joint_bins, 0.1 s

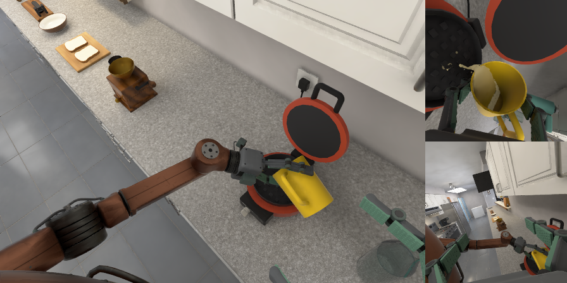R joints -16 28 76 138 -58 83 -24, 239 -361 529, 81 58 -7, 58 -81 -3, 138. L joints 53 -11 -52 37 -72 41 2, 502 -409 157, -6 -92 -39, -10 -38 92, 100. Torso joints 609. Camera 134 -278 882, 56 13 -82, 5 -99 -12

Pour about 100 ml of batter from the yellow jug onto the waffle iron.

128 128 128 128 128 128 128 255 127 127 129 127 130 129 126 166 128
